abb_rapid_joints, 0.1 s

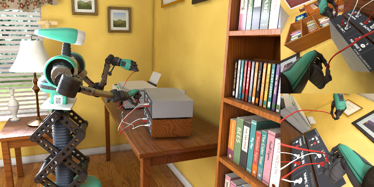R joints 80 78 -99 126 -50 -12 102, 499 -142 984, 67 27 -69, 35 71 61, 2, tips 18 34 106, 18 57 108, 7 45 62, -10 43 56, -22 41 51. L joints 39 21 -24 135 15 -81 -55, 520 106 1160, 89 32 -32, -33 94 3, 2, tips 18 -34 107, 19 -56 108, 7 -45 64, -10 -43 57, -21 -42 51. Torso joints 274. Base. Camera 315 -1656 1380, 12 97 -22, 99 -12 0
T_ROB_R: MoveAbsJ [80.4,77.8,-99.2,125.7,-50.1,-11.8,102.4], vmax, fine, tool0;
T_ROB_R: g_MoveTo 1.6;
T_ROB_R: Set_thumb [18.0,34.1,106.2];
T_ROB_R: Set_index [18.5,56.5,108.0];
T_ROB_R: Set_middle [6.6,44.9,62.3];
T_ROB_R: Set_ring [-10.0,43.1,55.7];
T_ROB_R: Set_little [-21.7,41.4,51.3];
T_ROB_L: MoveAbsJ [38.9,21.1,-23.9,135.0,15.4,-81.4,-54.9], vmax, fine, tool0;
T_ROB_L: g_MoveTo 1.6;
T_ROB_L: Set_thumb [17.5,-34.0,106.8];
T_ROB_L: Set_index [18.7,-56.4,107.9];
T_ROB_L: Set_middle [6.7,-44.7,63.8];
T_ROB_L: Set_ring [-9.7,-42.7,57.4];
T_ROB_L: Set_little [-21.5,-41.8,51.5];
Set_torso [274.3];
Set_base [0.0,0.0,0.0];

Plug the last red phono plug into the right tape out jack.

T_ROB_R: MoveAbsJ [67.5,78.4,-86.9,122.4,-81.7,-7.5,128.7], vmax, fine, tool0;
T_ROB_R: g_MoveTo 0.2;
T_ROB_R: Set_thumb [18.7,42.2,101.7];
T_ROB_R: Set_index [20.6,48.0,103.3];
T_ROB_R: Set_middle [6.6,45.0,62.2];
T_ROB_R: Set_ring [-10.2,43.4,55.4];
T_ROB_R: Set_little [-21.3,41.3,51.4];
T_ROB_L: MoveAbsJ [36.0,21.2,-23.0,134.1,19.2,-78.6,-55.2], vmax, fine, tool0;
T_ROB_L: g_MoveTo 0.0;
T_ROB_L: Set_thumb [18.5,-39.1,104.6];
T_ROB_L: Set_index [19.5,-52.0,105.7];
T_ROB_L: Set_middle [6.7,-44.7,63.9];
T_ROB_L: Set_ring [-9.8,-42.8,57.6];
T_ROB_L: Set_little [-21.5,-41.6,50.9];
Set_base [0.2,0.0,0.0];
